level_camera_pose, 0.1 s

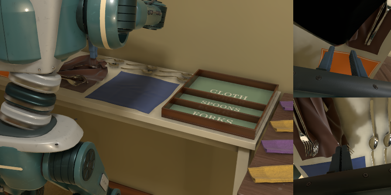R -194 638 1564, 1 100 0, 43 0 90, 2. L -343 607 1631, 0 100 -1, -43 -1 -90, 35. Base. Camera 719, 0 46 89, 100 -1 0
R451660641501600500543500590002 L414652658500600499457499410035 B500500500

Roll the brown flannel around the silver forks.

R451660641501600500543500590005 L414653656501600503457503410038
